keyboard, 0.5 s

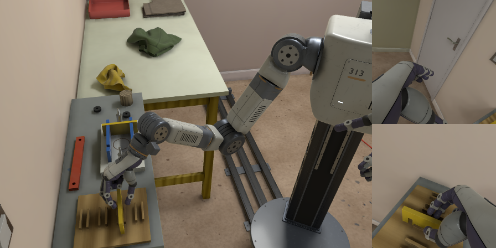R -173 747 560, 3 90 -44, -97 -8 -24, 22, tips 15 28 124, 24 65 125, 6 66 125, -10 40 66, -21 39 60. L 332 453 475, -83 56 -4, -3 3 100, 96, tips 15 12 123, 21 -106 124, 4 -106 125, -13 -107 122, -28 -104 102. Base. Camera 811, 1 64 77, 100 -1 0

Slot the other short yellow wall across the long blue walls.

R> f5 x16 thumb 2 13 -2 index -2 -8 -2 middle -2 -8 -3
